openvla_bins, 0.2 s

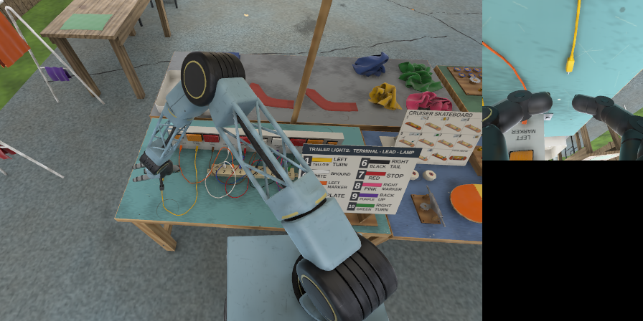R -386 55 1127, -22 19 96, -97 8 -24, 23, tips 0 -25 158, 30 125 157, 0 22 160, -30 125 157. Base. Head -2 57. Camera 1912, 0 -55 -84

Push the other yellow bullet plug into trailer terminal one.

114 140 121 123 139 117 38 128 128 128 128 128 128 128 128 128 128 128 128 128 128 128 128 128
